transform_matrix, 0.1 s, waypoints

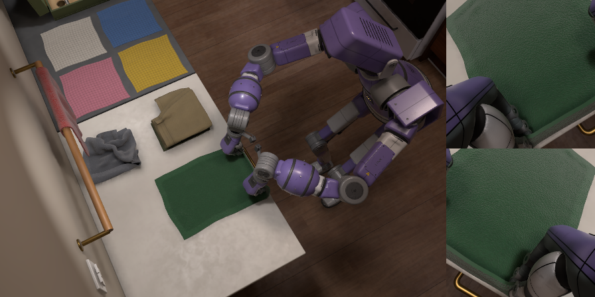R 559 -74 836, -48 3 -87, 87 0 -48, 0, tips 16 41 126, 22 53 126, 5 52 126, -12 47 122. L 558 82 835, -49 -4 -87, -87 0 49, 0, tips 16 -38 125, 22 -50 126, 4 -48 126, -13 -47 122. Base. Camera 960 571 2415, -20 -39 -90, -89 46 0
right matrix: 0.014 0.875 -0.485 0.559 0.999 0.003 0.035 -0.074 0.032 -0.485 -0.874 0.836; gripper: 0.000; thumb: 0.016 0.041 0.126; index: 0.022 0.053 0.126; middle: 0.005 0.052 0.126; ring: -0.012 0.047 0.122
left matrix: 0.019 -0.873 -0.487 0.558 -0.999 -0.001 -0.037 0.082 0.032 0.488 -0.872 0.835; gripper: 0.000; thumb: 0.016 -0.038 0.125; index: 0.022 -0.050 0.126; middle: 0.004 -0.048 0.126; ring: -0.013 -0.047 0.122
base: 0.000 0.000 0.000

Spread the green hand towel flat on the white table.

right matrix: 0.019 0.780 -0.625 0.566 0.999 0.004 0.035 -0.074 0.030 -0.626 -0.780 0.832; thumb: 0.022 0.085 0.099; index: 0.019 0.025 0.112; middle: 0.005 0.037 0.118; ring: -0.012 0.048 0.122
left matrix: 0.023 -0.783 -0.621 0.565 -0.999 -0.001 -0.036 0.081 0.027 0.622 -0.783 0.832; thumb: 0.021 -0.079 0.100; index: 0.018 -0.023 0.112; middle: 0.005 -0.034 0.118; ring: -0.013 -0.048 0.122
